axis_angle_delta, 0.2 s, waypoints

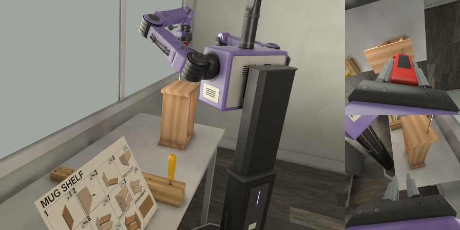R 519 -241 1169, -44 53 -72, 78 62 -2, 24. L 481 47 1244, 1 0 -100, 30 -96 0, 46. Base. Camera -866 910 1458, 80 -49 -34, -50 -86 7

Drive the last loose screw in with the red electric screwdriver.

right position: 0.3 0.0 -0.2; rotation: 0.02 1.00 -0.01 0.2
left position: 0.2 0.0 -1.5; rotation: -0.09 0.63 -0.77 1.3; gripper: 3.6
